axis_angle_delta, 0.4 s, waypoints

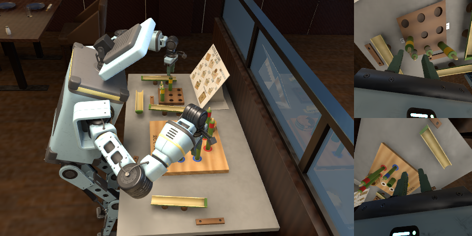R 431 -396 320, 14 11 -98, -68 -71 -18, 26. L 496 453 173, -1 -1 -100, -60 -80 1, 45. Base. Camera 134 -1195 1193, 19 74 -64, 98 -21 5

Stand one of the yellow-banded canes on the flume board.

right position: 0.0 0.0 0.0
left position: 0.1 0.8 -0.4; rotation: 0.95 -0.31 0.08 0.2
